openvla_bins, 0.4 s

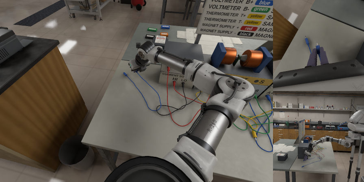R -3 -128 808, -22 23 95, 89 -35 29, 12. Base. Head 12 49. Camera 592, 0 -66 -75

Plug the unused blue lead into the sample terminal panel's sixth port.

154 145 59 128 140 142 1 128 128 128 128 128
